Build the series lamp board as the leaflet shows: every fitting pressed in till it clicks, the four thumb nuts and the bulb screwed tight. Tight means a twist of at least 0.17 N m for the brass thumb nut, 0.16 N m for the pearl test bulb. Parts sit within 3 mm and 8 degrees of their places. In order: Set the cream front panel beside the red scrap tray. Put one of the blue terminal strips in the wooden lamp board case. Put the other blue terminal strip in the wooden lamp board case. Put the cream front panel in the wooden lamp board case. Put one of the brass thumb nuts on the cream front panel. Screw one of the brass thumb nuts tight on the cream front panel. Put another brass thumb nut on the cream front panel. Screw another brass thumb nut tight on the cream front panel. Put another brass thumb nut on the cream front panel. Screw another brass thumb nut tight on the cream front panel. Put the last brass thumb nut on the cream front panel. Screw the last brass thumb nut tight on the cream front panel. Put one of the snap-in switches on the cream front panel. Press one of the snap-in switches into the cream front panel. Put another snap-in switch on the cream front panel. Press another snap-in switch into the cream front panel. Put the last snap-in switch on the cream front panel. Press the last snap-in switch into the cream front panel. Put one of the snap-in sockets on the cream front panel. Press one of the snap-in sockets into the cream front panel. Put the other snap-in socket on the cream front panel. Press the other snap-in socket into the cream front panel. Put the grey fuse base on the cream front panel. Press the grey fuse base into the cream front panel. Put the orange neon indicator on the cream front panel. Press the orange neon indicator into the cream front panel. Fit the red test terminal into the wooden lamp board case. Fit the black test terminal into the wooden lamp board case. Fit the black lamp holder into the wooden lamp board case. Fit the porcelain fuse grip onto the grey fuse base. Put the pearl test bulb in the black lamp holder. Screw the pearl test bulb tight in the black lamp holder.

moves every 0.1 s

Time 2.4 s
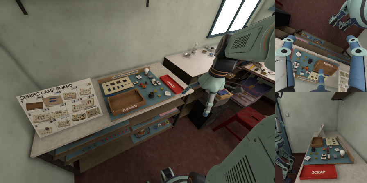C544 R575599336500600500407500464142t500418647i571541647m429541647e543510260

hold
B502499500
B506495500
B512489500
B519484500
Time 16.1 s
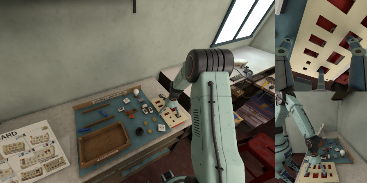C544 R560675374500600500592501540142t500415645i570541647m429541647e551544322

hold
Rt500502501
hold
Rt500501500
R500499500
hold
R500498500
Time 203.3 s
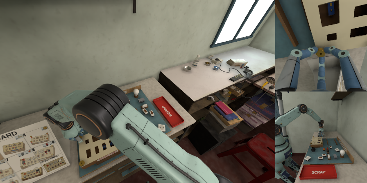C544 R412663318500600500462500407019t500482646i514509646m486510646e479554289

R500500501500557500500t500512495i485491492m513489492
R500500501500557500500i486491492
R500499500500557500500
R501499500500556500500
R501500501500556500500
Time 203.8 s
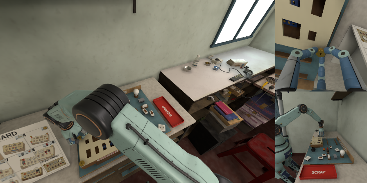C544 R412663318500600500401500490018t500482646i513509646m486510646e479554289

R501500501500557500500
R501500500500557500500
R501500500500557500500
R501500500500556500500
R501500500500551500500
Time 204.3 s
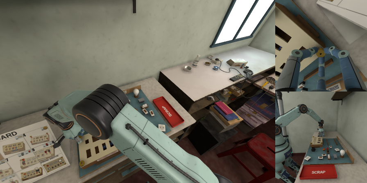C544 R412663318500600500442500582018t500482646i513509646m486510646e479554289

R501500500500542500500
R501499500500526500500
hold
R501500499
Rm512489492
Rt500509496i489493494m509491495
Rt500503499i496497498m503497498
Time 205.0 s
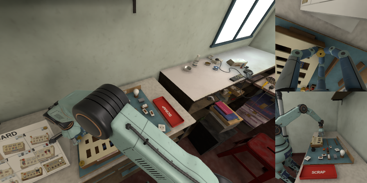C544 R412663318500600500471500596018t500482646i513509646m486510646e479554289

R501500499500498500500t500499500i501500500m499501500
R501500499500497500500t500497500i503501500m497501500
R501500500500495500500t500496500i503501500m497501500
R500500500500484500500
R500500500500471500500t500499500
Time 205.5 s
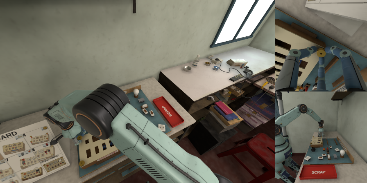C544 R412663318500600500454500589026t500478646i517511646m482512646e479554289

R500500500500460500500
R500500500500452500500
R500500500500450500500i501501500
R500500500500450499500t500499500i502501500m499500500
R500499500500449499500m498500500
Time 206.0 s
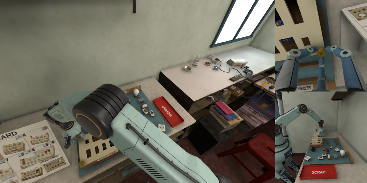C544 R412663318501600500402501518028t500478646i519511646m482512646e479554289

R500500499500449500500i502500500
R500500500500449500500
R500500500500449500500
R500500500500449500500
R500500500500449500500
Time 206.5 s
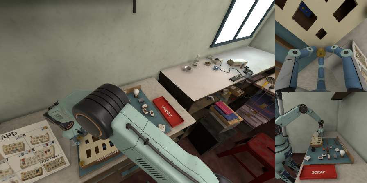C544 R412663318500600500429500429030t500477646i520511646m480512646e479554289

R500500500500449500500
R500500500500449500500
R500500500500450500500
R500500500500450500500
R500500499500454500500
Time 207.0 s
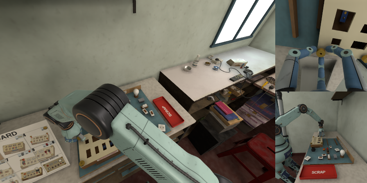C544 R412663318500600500517500401030t500477646i520511646m480512646e479554289

R500500499500462500500
R500500500500478500500
R500500500500493500500
hold
hold
Rt500504500i496498500m503498500
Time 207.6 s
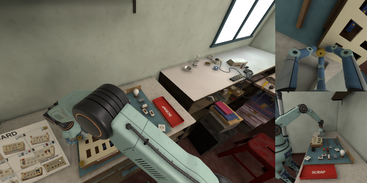C544 R412663318500600500543500410030t500477646i520511646m480512646e479554289

R500500500500501500500
R500500501500502500500t500504500m503498500
R500500501500505500500t500499500i496498500m503498500
R500500500500517500500m503498500
R500500500500529500500t500502499i498499499m502499499
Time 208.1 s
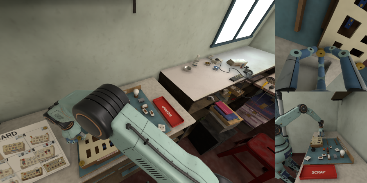C544 R412663318500600500526500403022t500479646i515509647m484510647e479554289

R500500500500540500500t500508497i493496496m507495496
R500500501500547500500t500512496i488493493m512492493
R501500501500551500500t500513495i485492492m514490492
R501499501500551500500m514490492
R501499500500551500500
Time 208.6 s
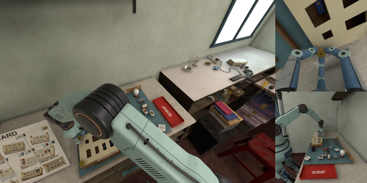C544 R412663318500600500440500420019t500483646i514509646m485511646e479554289

R500500500500551500500i487491492
R500499501500551500500
R501499501500551500500
R501500500500551500500
R501499500500551500500
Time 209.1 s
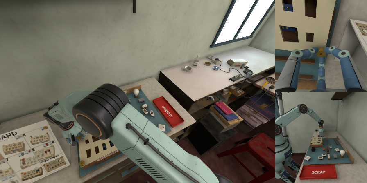C544 R412663318500600500400500504019t500483646i514509646m485511646e479554289

R501499500500551500500
R501500500500551500500
R501500500500551500500
R501499500500550500500
R501499500500545500500
